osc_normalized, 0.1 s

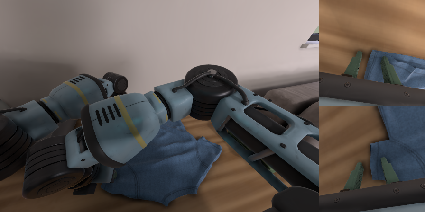R 415 107 776, 23 -6 -97, -26 -96 0, 40. L 653 39 775, 1 1 -100, 0 -100 -1, 43. Base. Head -16 38. Camera 242 -23 1165, 76 -21 -62, -27 -96 0

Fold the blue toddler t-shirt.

[-0.002, 0.001, -0.003, 0.000, 0.000, 0.000, 0.27, 0.000, 0.000, 0.003, -0.004, -0.002, 0.000, 0.22, 0.000, 0.000, 0.000, 0.000, 0.000]
